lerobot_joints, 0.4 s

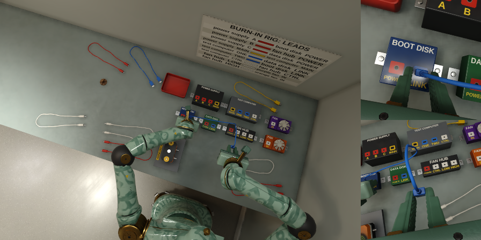R joints 143 21 -93 99 -121 107 -136, 554 -53 274, 56 0 -83, -1 -100 0, 16. L joints 129 27 -123 90 105 -66 82, 669 160 49, 45 1 -89, 0 -100 -1, 26. Torso joints 193. Base. Camera 423 142 1272, 18 5 -98, 30 -95 1
{"right_j1.pos": 143.3, "right_j2.pos": 21.2, "right_j3.pos": -93.0, "right_j4.pos": 98.9, "right_j5.pos": -121.0, "right_j6.pos": 106.6, "right_j7.pos": -135.8, "right_grip.pos": 14, "left_j1.pos": 129.4, "left_j2.pos": 27.0, "left_j3.pos": -122.8, "left_j4.pos": 90.1, "left_j5.pos": 104.6, "left_j6.pos": -66.0, "left_j7.pos": 82.4, "left_grip.pos": 23, "t1.pos": 193.0, "forward.pos": 0.0, "left.pos": 0.0, "turn_left.pos": 0.0}

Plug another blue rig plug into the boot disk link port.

{"right_j1.pos": 143.3, "right_j2.pos": 21.2, "right_j3.pos": -93.0, "right_j4.pos": 99.0, "right_j5.pos": -121.0, "right_j6.pos": 106.5, "right_j7.pos": -135.7, "right_grip.pos": 0, "left_j1.pos": 129.4, "left_j2.pos": 27.0, "left_j3.pos": -122.7, "left_j4.pos": 89.9, "left_j5.pos": 105.2, "left_j6.pos": -66.3, "left_j7.pos": 82.1, "left_grip.pos": 23, "t1.pos": 193.7, "forward.pos": 0.1, "left.pos": 0.0, "turn_left.pos": 0.0}
